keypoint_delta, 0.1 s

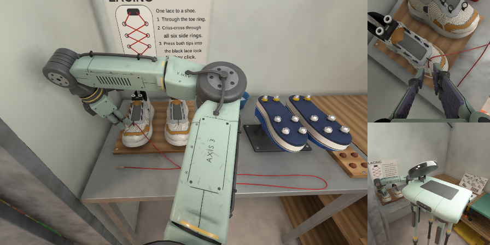R -223 387 449, 23 92 30, 58 12 -81, 20. Base. Head -17 41. Camera 516, 0 66 75, 100 0 0

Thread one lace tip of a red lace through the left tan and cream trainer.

R495511514503510474508500476 B500500500
